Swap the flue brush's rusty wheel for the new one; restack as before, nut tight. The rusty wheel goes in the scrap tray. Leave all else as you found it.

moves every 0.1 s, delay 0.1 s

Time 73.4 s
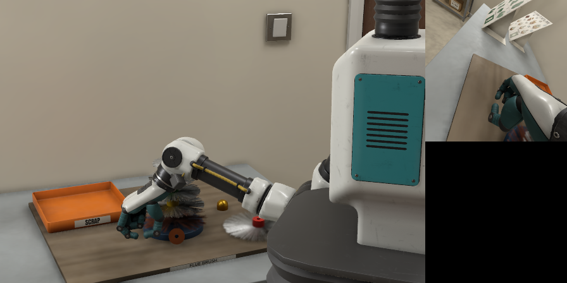C517 R464660591500600500400500493004t518532606i519558608m506543572r490540564l479539558e555625555

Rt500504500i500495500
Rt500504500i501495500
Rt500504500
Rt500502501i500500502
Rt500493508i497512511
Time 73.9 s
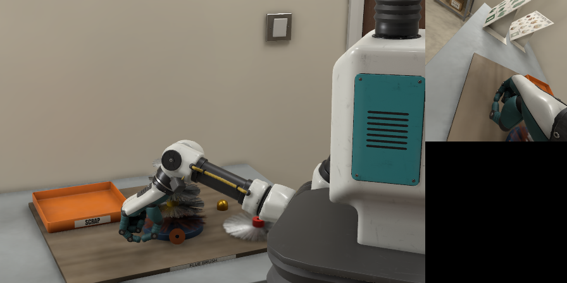C517 R464661591500600500400500493000t518537607i520551608m506544574r490540566l479539560e555625555

Rt499474517i495532517
Rt499459515i496546512
Rt498461507i499538503
Rt500480501
Rt499491498i501507498
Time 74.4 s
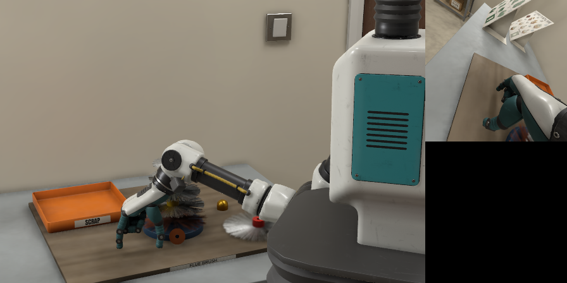C517 R464661591500600500400500493058t516498625i515598626m506544574r490540566l479539560e555625555

Rt499496499i500503499
hold
hold
hold
R501486499t500516501i500488502
R502474499502500500500
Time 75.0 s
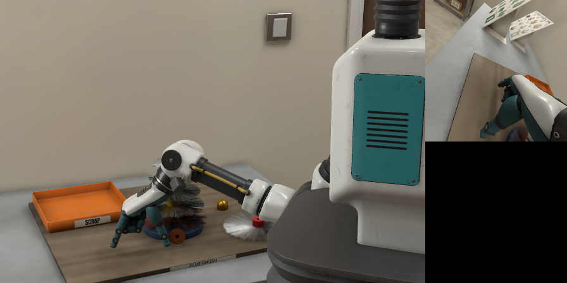C517 R464661591500600500400500493072t515488623i515606624m506544574r490540566l479539560e555625555

R507465502507499501500t500513501i500485501
R513466503512499501500t500512500i500489500
R518472506516499501500t500506500i500489500
R521481507518499501500t500505500i500496500
R522493508520499502500t500504500i500496500
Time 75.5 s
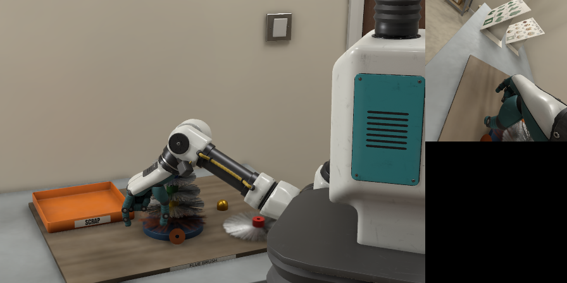C517 R468647594499599514400500492040t515510625i515585626m506544574r490540566l479539560e557626553

R522503507520499502500i500496500
R522511507520498501500
R522515508520498501500t500502500i500497500
R520517507519499502500t500508499i500491499m500500498r500500498l500501498
R517518506516499502500t500502500i500497500m500499500r501500500l500501500
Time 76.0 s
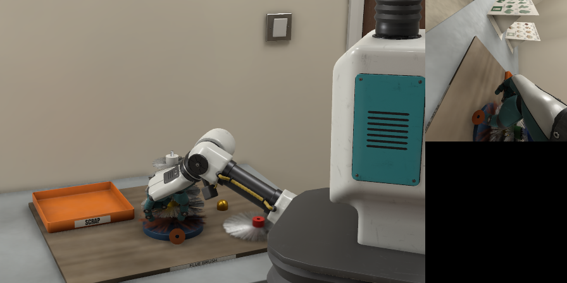C517 R479649599495588547401500490033t515514625i515579626m506544574r490540566l479539560e569631544

R512518504511499501500t500499500i500503500m500500501r500500501
R507516502506500500500m500500501
R502509500503500500500
R500503499t500499500
hold
